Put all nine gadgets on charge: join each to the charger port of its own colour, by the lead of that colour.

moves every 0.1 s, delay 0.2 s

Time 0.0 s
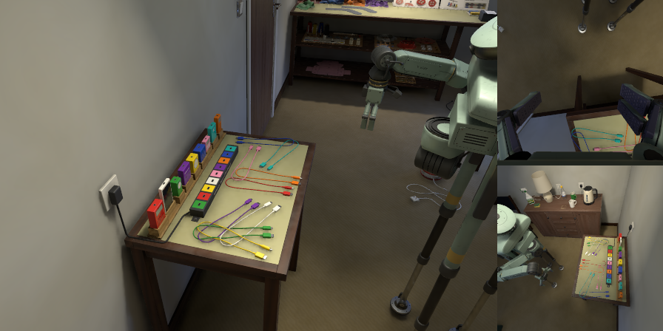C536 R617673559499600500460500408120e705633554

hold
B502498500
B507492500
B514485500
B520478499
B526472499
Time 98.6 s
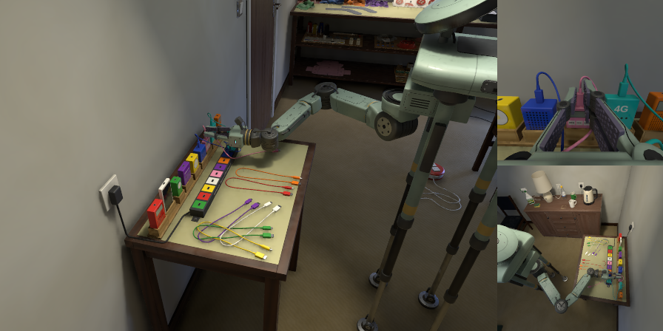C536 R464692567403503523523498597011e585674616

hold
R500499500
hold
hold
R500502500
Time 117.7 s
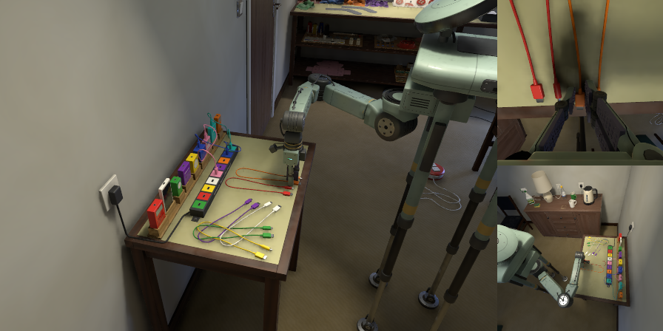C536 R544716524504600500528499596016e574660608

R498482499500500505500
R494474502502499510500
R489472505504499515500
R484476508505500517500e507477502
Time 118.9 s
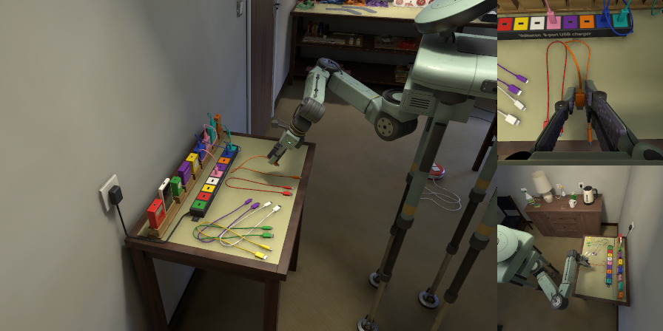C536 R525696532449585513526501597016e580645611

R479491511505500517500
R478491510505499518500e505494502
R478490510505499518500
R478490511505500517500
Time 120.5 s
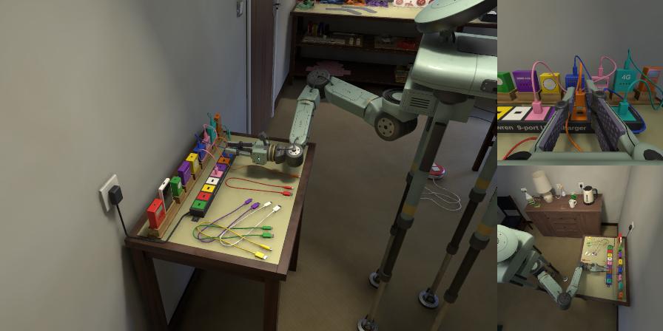C536 R486698547403504523523500597016e575657609

R496504502
R497503501
hold
hold
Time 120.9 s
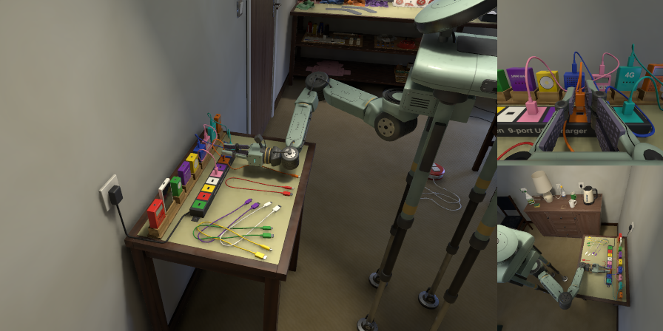C536 R483701548403503524524500597016e574660608

hold
R499503500
R499506500501500500500
R500507500
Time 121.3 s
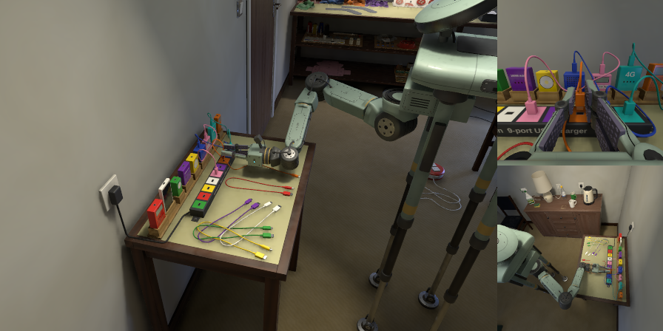C536 R482701548403503524524500597016e574660608

R500506500
R500505500e498501498
R500506500e498501498
R500507500e498501498
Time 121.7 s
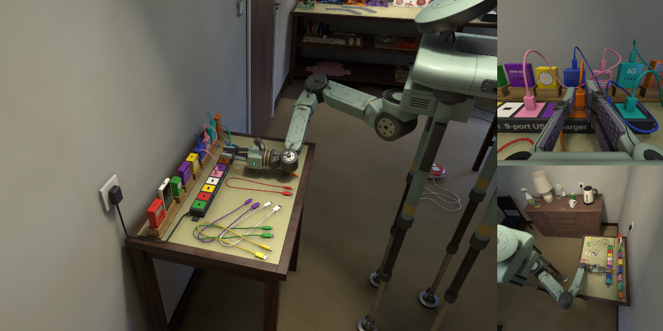C536 R482703547403503524524500597016e573661608

R499508500e498502498
Re499502499
hold
hold
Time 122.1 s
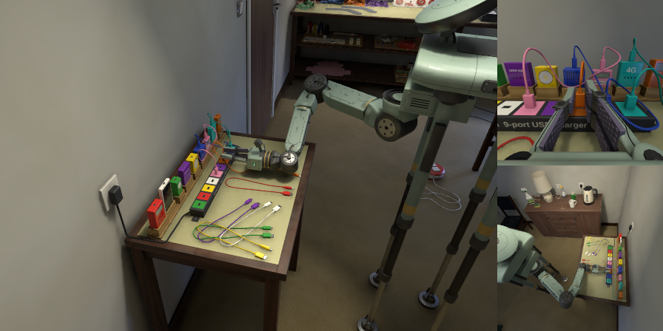C536 R482704548403502524524500597016e572662607

hold
R499509500
R499512500
R499513500
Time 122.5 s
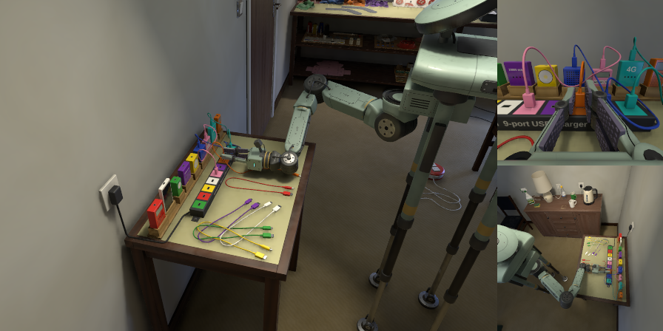C536 R482705548403502524524500597016e572662607

R499514500
hold
hold
R499510500
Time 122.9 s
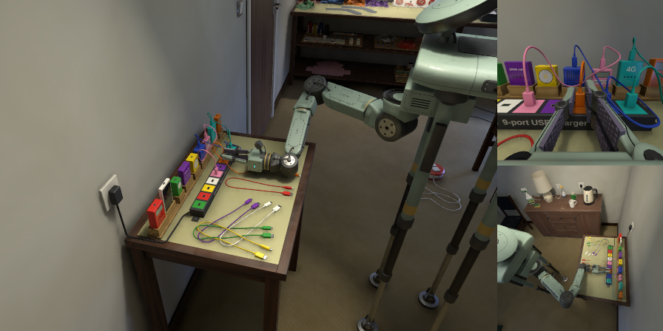C536 R483705547403499524524499597016e572663606

R500505501
R500502501
R500499500
R500499500
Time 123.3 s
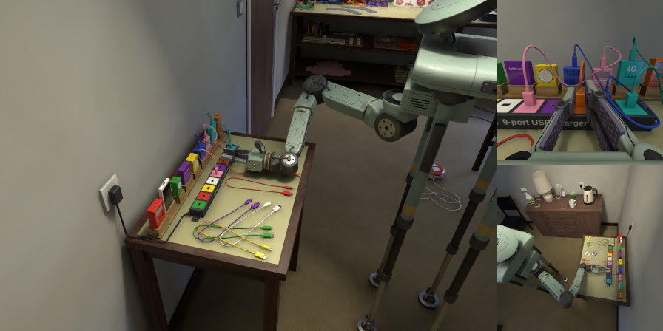C536 R482705547403501524524499597016e572663607

hold
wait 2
R501501500500500500510
R501501500500500500509
hold
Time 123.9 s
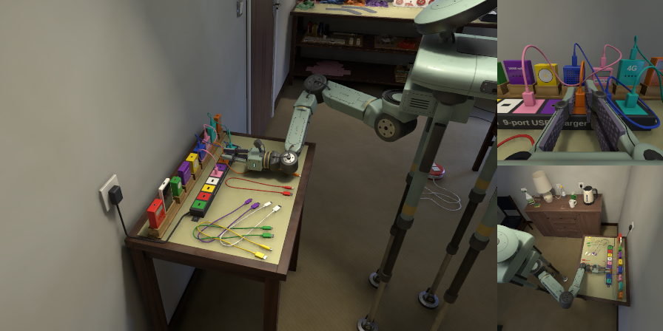C536 R482705547403503524524499597016e572662607

hold
hold
hold
hold
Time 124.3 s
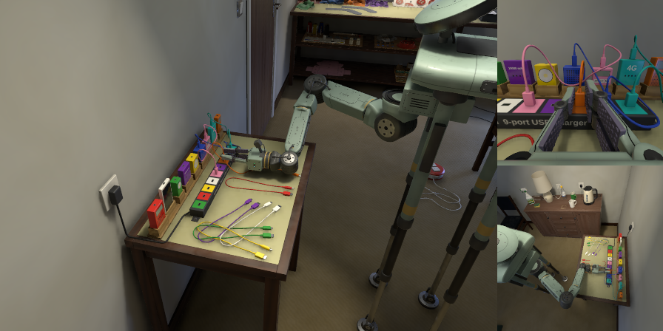C536 R483705548403503524524499597020e572662607

hold
R501499499
R511494497
R521487495500500499535
R526479493499500496500
